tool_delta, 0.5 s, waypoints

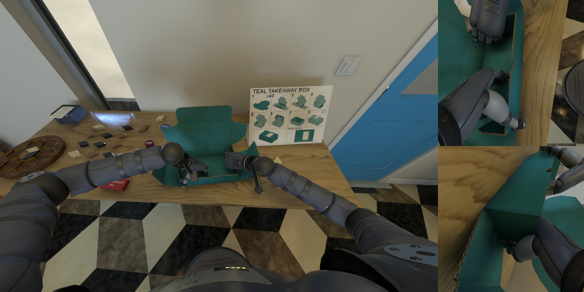R 68 587 425, 5 65 76, -100 9 -2, 0, tips 10 37 123, 19 49 124, 5 50 125, -12 51 120, -28 88 110. L -106 582 311, -22 96 -17, -72 -28 -63, 96, tips 15 8 123, 21 -106 124, 4 -108 125, -12 -107 122, -28 -104 102. Base. Head -6 49. Camera 616, 0 75 66, 100 0 0

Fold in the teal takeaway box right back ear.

R508498513501502499500t510532484i501485493m500492496r500499500l500500500 L498499515492502501500t500500500i500500500m500492500r500500500l500500500 B500500500
